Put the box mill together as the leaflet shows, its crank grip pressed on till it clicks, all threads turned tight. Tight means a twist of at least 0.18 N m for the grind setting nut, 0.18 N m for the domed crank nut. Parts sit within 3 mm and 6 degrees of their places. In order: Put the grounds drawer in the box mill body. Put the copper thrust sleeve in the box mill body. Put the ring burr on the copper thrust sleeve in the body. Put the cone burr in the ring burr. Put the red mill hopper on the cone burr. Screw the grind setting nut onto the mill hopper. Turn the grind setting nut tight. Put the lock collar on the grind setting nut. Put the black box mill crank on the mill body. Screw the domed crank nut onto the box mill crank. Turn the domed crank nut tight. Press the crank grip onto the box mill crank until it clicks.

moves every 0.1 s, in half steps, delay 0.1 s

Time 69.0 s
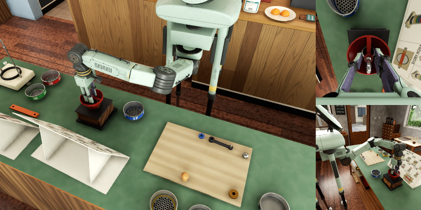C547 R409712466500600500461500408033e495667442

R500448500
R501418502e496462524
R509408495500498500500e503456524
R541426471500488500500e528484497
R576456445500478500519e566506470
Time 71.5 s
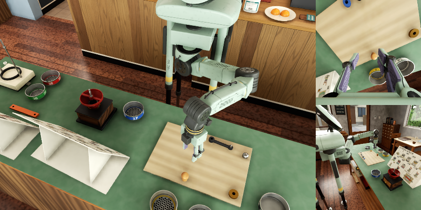C547 R528714383500600501568501426052e584678450

R610524422499470498500e500514496
R608524423499470498500e490512487
R601524428499470498500e483514483
R587526436497474499500e479512480
R559530455496484498500e485516483
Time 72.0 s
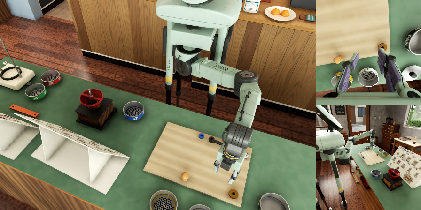C547 R557720363499600501585501448052e580682446

R531532474498492497500e493520488
R512526488e500512496
R501516495
hold
R499502498
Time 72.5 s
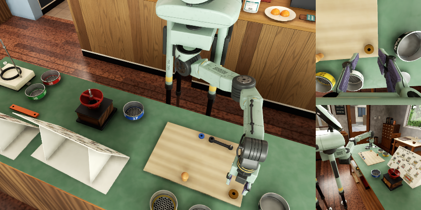C547 R564726358500600500588500453052e580684445

hold
hold
R501524497
R502548496
R502566496
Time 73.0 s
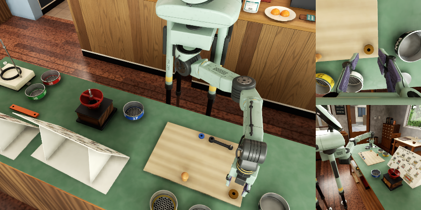C547 R564730358500600500588500453052e580685445

R499564498
R500550500
R500530500498500501472e507510500
R502512499
R500502500
